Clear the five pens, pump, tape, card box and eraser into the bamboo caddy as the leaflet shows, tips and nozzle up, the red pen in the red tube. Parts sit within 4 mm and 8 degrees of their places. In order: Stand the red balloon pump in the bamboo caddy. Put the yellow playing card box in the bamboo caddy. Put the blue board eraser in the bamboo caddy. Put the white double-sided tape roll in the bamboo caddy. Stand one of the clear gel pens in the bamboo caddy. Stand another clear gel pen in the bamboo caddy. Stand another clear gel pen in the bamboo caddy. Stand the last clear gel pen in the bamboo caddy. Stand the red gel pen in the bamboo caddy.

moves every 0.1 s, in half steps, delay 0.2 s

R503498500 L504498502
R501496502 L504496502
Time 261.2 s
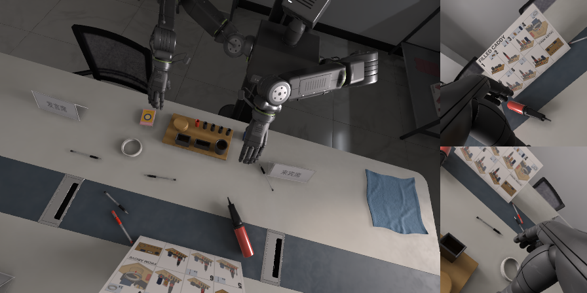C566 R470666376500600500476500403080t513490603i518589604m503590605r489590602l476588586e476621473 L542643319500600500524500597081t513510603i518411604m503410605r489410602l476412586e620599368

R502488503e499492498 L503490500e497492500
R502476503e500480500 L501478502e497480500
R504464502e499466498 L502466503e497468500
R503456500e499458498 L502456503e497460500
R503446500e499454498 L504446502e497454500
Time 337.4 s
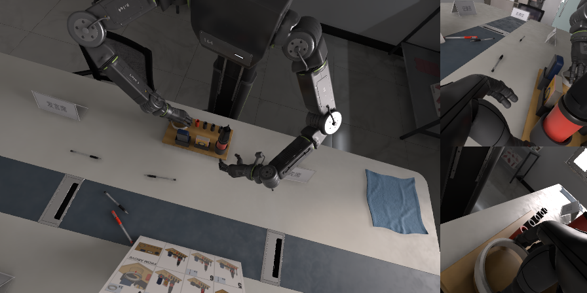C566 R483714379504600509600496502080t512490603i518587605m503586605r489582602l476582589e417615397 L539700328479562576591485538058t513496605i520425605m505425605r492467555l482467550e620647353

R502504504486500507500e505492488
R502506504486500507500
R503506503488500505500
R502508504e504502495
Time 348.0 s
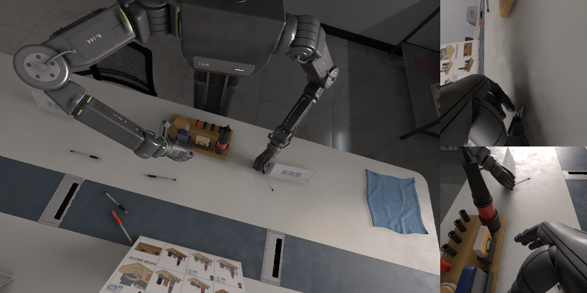C566 R488686336502577564583534456080t513484601i518591604m503595602r489596599l476593582e415598340 L585729326522583449592500540009t514476591i514445592m505463562r491466556l482467550e629646406

R501500502
Li500499501
hold
Lt501498501i500502501
Lt501496501i500504501
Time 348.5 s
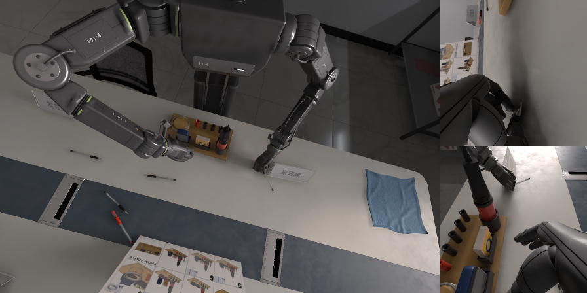C566 R488686337502577564583534456080t513484601i518591604m503595602r489596599l476593582e415598340 L585729326522583449592501540009t514476590i515446591m505463562r491466556l482467550e629646405

hold
Lt501497500i500504501
Lt501498500i501504501
Li501504501
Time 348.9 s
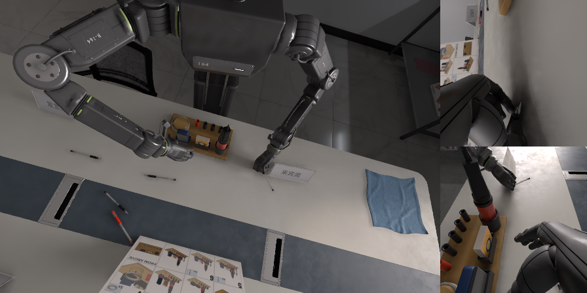C566 R488686337502577564583534456080t513484601i518591604m503595602r489596599l476593582e415598340 L585729325522583449592501540004t514473590i515448591m505463562r491466556l482467550e629646405

L504506503t501503501i501504501
Li500502501
Lt501499499i500501499m500500499r500500499l500500499
Lt501495498i500503498m500500497r500500497l500500498
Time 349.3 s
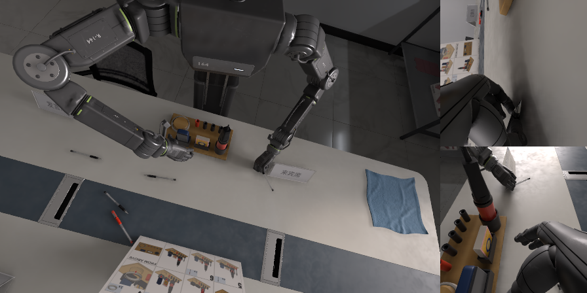C566 R488686337502577564583534456080t513484601i518591604m503595602r489596599l476593582e415598340 L585729325522583449592501540003t514472590i516451591m505463562r491466556l482467550e629646405

Lt501494498i501504498l501500498
Lm500500497l501500498
Lt501496499i500504500m500500497r500500498l501499498
Lr500500498
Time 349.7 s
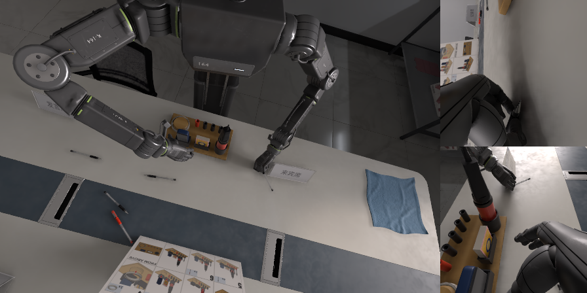C566 R488686337502577564583534456080t513484601i518591604m503595602r489596599l476593582e415598340 L585729325522583449592501540001t514471589i516451590m505463560r491466553l482467549e629646405

hold
Lm500500497r500500498l500500498
L502502504
L500492509
L496482518m500500498r500499498l500500498
